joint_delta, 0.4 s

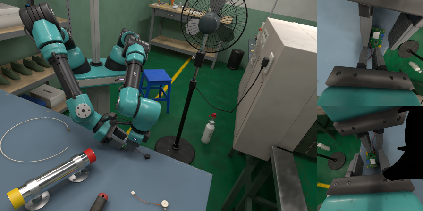R joints 1 57 82 78 30 52, 754 -82 36, 51 70 -50, 81 -59 -1, 42. L joints -20 80 36 -5 76 -105, 790 -54 33, -14 -20 -97, -79 61 -1, 15. Camera 1316 -299 630, -70 45 -55, 46 88 14

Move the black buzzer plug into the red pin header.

R494444532463501548514 L489442543502516509500
